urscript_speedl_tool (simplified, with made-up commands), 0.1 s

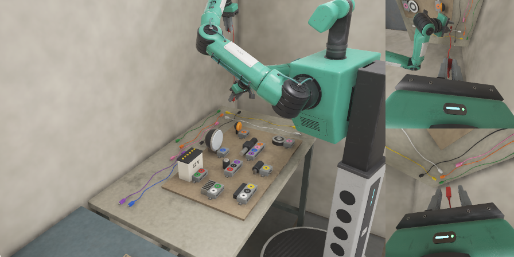R 189 708 1713, -35 81 48, -81 0 -58, 42. L 163 322 1693, 16 97 20, -78 0 63, 11. Base. Camera 1740, -3 46 89, 100 6 0

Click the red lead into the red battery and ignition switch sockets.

right: speedl(in_tool([-0.015, -0.011, 0.009, -0.03, 0.01, 0.02]), a=5)
right: rq_move(198)
left: speedl(in_tool([0.000, 0.000, 0.000, 0.00, 0.00, 0.00]), a=5)
left: rq_move(255)
set_base([0.000, 0.000, 0.00])
